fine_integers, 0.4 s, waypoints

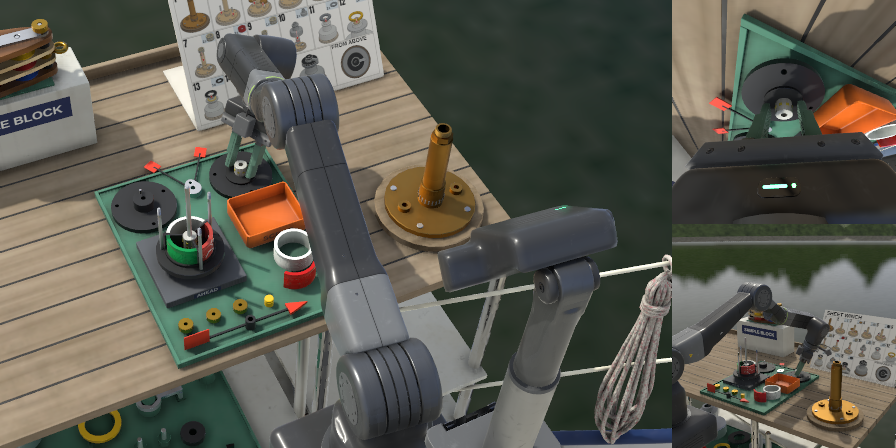R 734 -80 41, -19 36 -91, -88 -47 0, 38. Base. Camera -601 515 1580, 56 -34 -76, -46 -89 6
73368,-8034,4106,-24713,14770,5221,3788,0,0,0

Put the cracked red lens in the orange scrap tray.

73359,-7980,5264,-24721,14772,5195,3788,-2,-9,-3
